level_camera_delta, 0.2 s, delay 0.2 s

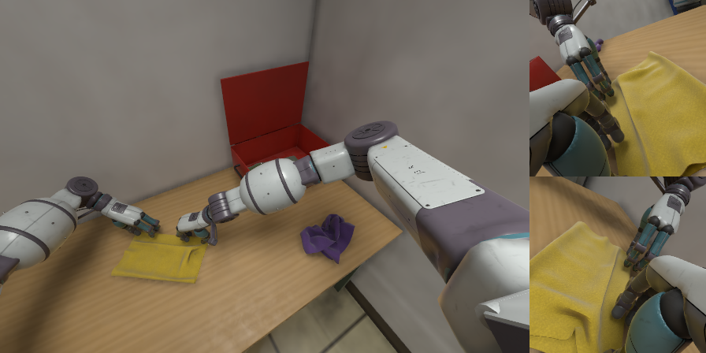R -267 721 385, -10 99 3, -98 -10 19, 43, tips 21 27 154, 30 90 154, 5 90 154. L -470 718 411, 16 99 -1, -98 16 8, 46, tips 22 -23 153, 30 -90 155, 6 -90 155. Base. Head -12 45. Camera 1546, 0 71 71, 100 0 0

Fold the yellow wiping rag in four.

R500506501500500501502t499498500i500500500m500500500 L497504502499499501507t499506501i500500500m500500500 B500500500
